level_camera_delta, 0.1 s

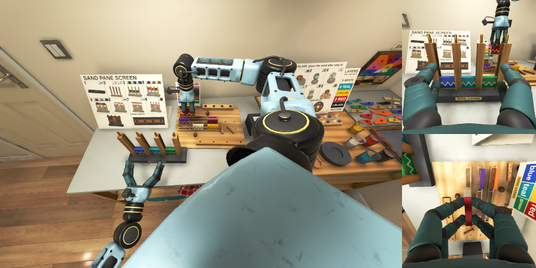R -60 484 481, 0 100 1, 1 -1 100, 7, tips 19 -13 130, 19 10 130, -19 11 131, -19 -12 131. L -224 517 200, 3 -5 100, 100 0 -3, 110, tips 19 63 131, 19 -63 131, -19 -63 131, -19 63 131. Base. Head -49 55. Camera 660, 0 82 57, 100 0 0

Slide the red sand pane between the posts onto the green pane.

R466454433499500500493t500510496i500484492m500483492r500517492 L500494497504497500499i500500500m500500499r500500500 B500500500
